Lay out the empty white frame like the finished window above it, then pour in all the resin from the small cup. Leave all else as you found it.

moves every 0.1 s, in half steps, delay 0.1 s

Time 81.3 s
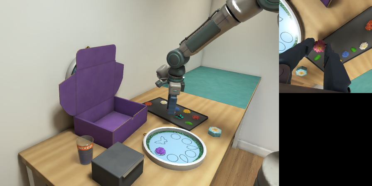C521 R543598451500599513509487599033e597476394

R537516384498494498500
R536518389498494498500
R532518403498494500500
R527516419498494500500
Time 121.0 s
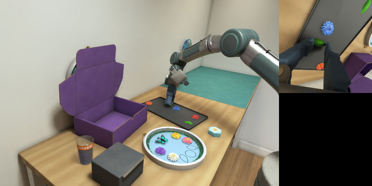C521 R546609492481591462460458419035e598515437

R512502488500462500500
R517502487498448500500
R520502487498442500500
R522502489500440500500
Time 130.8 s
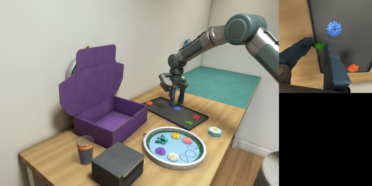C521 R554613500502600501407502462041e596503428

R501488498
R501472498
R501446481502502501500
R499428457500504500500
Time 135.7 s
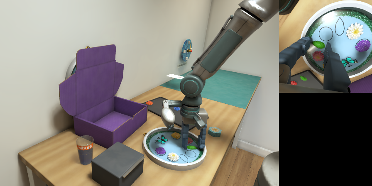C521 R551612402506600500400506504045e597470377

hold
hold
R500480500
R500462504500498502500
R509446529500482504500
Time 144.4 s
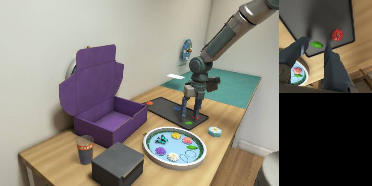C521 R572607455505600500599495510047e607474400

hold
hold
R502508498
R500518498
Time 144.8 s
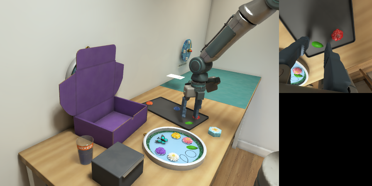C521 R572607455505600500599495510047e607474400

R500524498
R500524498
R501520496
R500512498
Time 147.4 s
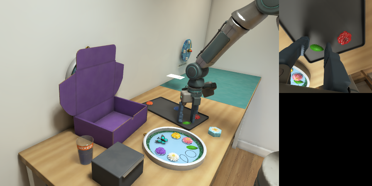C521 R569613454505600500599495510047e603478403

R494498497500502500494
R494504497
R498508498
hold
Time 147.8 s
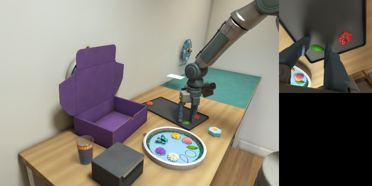C521 R568613454505600500599495509042e603478403

R500508498500498500492
hold
R500508498500500500500
hold
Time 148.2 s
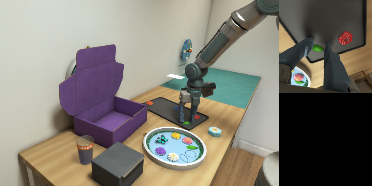C521 R568613454505600500599495510035e603478403

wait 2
R500504498501500490500
R500500498503500480500
R498494498503500472500
R499490496503500466500
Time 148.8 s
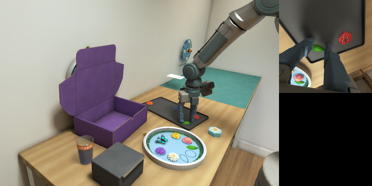C521 R568613454510599501599489509035e601479403

R499490496505500462500
R499490497505500463500
R501492498504500473500
R501496498502500483500
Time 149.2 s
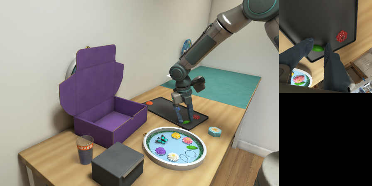C521 R567610454534594503594466509035e592483403

R503498499501500491500
R503500499500500496500
R503500499500500496500
hold
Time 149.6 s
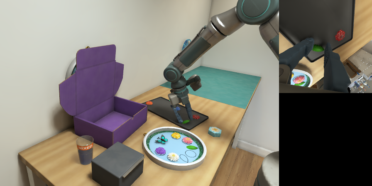C521 R567609454541591504591459509035e590485403

hold
R503502495500510500500
R504502491500520500500
R505502484501536498500
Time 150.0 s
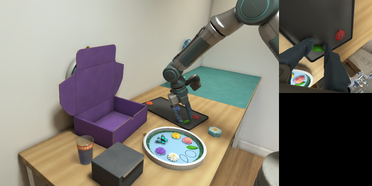C521 R567609454542591503590458506035e589485404

R506502481501548498500
R504502478501556498500
R502502477500558500500
R499502477500558500500
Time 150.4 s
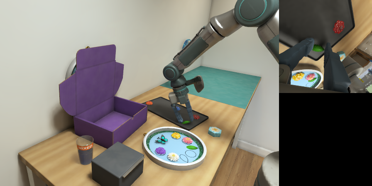C521 R568609450541591490588458478035e590487406

R497502477500558498500
R494500478500558498500
R492502479500558498500
R492502479500558498500
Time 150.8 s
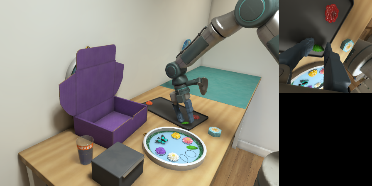C521 R567609446533591474571458444035e592487409

R490502480499558498500
R489502483499560498500
R485502485497560499500
R484502487497558500500
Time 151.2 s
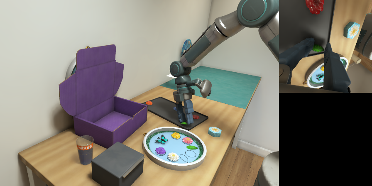C521 R564609442520591463542458420035e595487411

R482502489500558500500
R483502489500558500500
R482500491498558499500
R481500493498558499500
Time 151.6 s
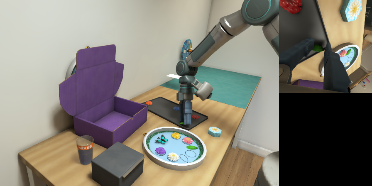C521 R560609440502591458506458409035e599485411

R479502497500558500500
R482502498503554499500
R484502498505548497500
R490504499509532495500
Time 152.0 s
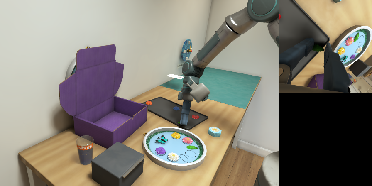C521 R556610440486591461469459414034e602482410

R496504498510516494500
R500502496508504496500
hold
R502500498500500500500
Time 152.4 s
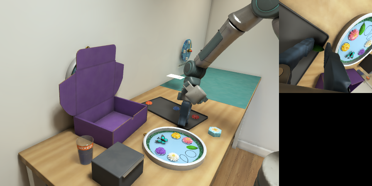C521 R554610440484594470455466417035e602480406

hold
R502500498500500500508
hold
hold
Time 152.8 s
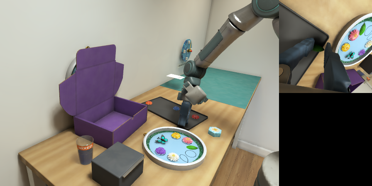C521 R554610440484594471455466417038e602480406

hold
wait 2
R502484498
R502468500498504500500
R500454502500520500500
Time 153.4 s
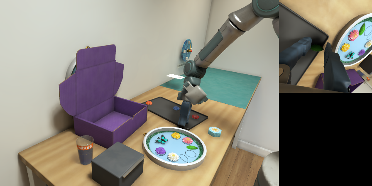C521 R554609440484594470455466417042e603479406

R500456504504536498507
R501472506505552495500
R500490508505562495500
R500498511504566494500
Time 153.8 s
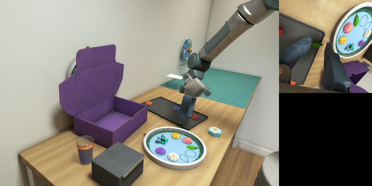C521 R554602441479595477436469430044e607474400

R500498509504566495500
R502498509504566495500
R503500509503566494500
R503500510502566494500
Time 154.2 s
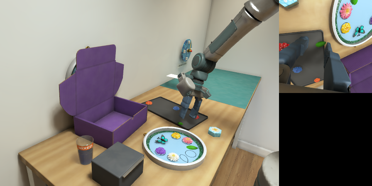C521 R554602443475596490409474468049e609472396

R505500507502566492500
R503500508499568491500
R504500507498568493500
R503500508499566494500
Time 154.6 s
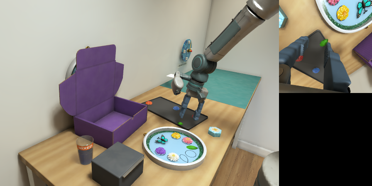C521 R555602445479598502403479515049e609470392

R504500508498566494500
R505500505497568494500
R506502504496568495500
R505502506496566495500
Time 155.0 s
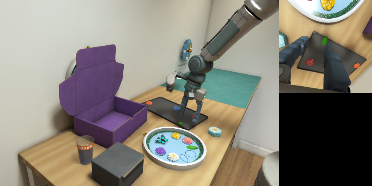C521 R556603447487599509421484559049e607471392

R504502507495566496500
R504502504493568495500
R503500505493568496500
R504500505494566499500
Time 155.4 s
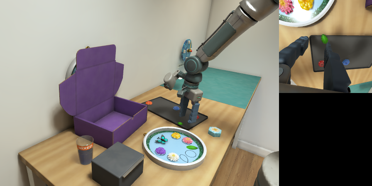C521 R557604449495599509458490590049e605472393

R505502504494566499500
R503502505494566500500
R503502505494566499500
R504502504494560500500
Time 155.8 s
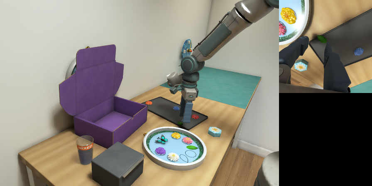C521 R557605450499600505506495600049e603474396

R502502502494550501500
R502500501496534501500
R503498501498520501500
R502498499500510500500
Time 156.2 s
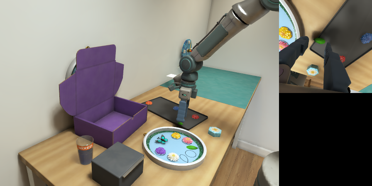C521 R557605451500600501542499591049e602475398

R499498498500506500500
hold
hold
hold
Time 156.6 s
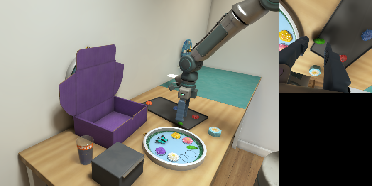C521 R557605451500600500547500588049e602475398

R499510498
R496522500498498501500
R494530501498496501500
R496530502
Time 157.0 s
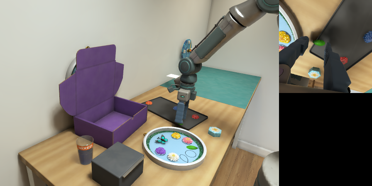C521 R557609451500600499546501589049e601477400

R499524498
R501514497
R501506497
hold
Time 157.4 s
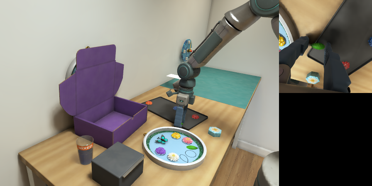C521 R556613452500600500545501589049e599479402

hold
R502498499
R501496497
R499496494
R496496488
R497498490
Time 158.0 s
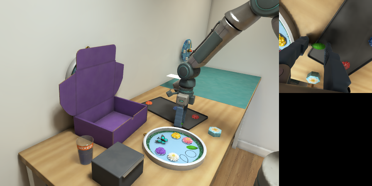C521 R556613451500600500545501589049e599479402

R500500496
hold
hold
R500500500500500500488
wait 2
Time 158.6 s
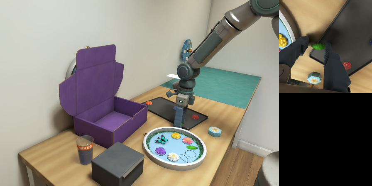C521 R555613450500600500545501589049e598479402

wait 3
R502500499500500500496
hold
hold
R502482499
R500464496500498500500
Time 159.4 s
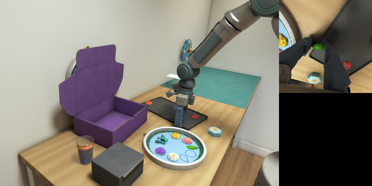C521 R555613450500600499545501589040e598479402

R495440473500490500500
R490432446498482501500
R484446412498470501500
R477474388498460501500
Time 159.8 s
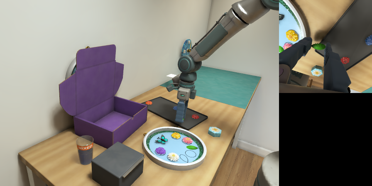C521 R554603445500600499539501592040e602474394

R472492374496454500500
R475502372494454500500
R476510374494454501500
R476514378496456500500
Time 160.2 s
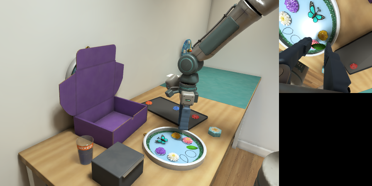C521 R549600420501600498508502600040e603469382

R478518391496460500500
R484518407496468502500
R489514436496478502500
R494508463496486501500
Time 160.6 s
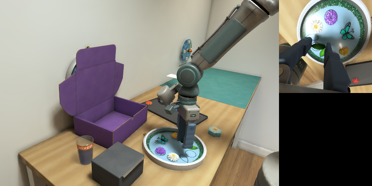C521 R545604397501600497479504598040e600468373

R497504481
R500500490498496500500
R501498496500498500500
hold
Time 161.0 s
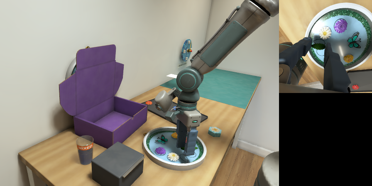C521 R544605392502600495473505596040e599468372

hold
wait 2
R504498501
hold
hold
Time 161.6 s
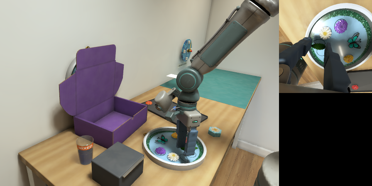C521 R544605392502600495472505596040e599468372

R502498500
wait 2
R502508500
R500518500500498500500
R500522500
R500518498500498502500
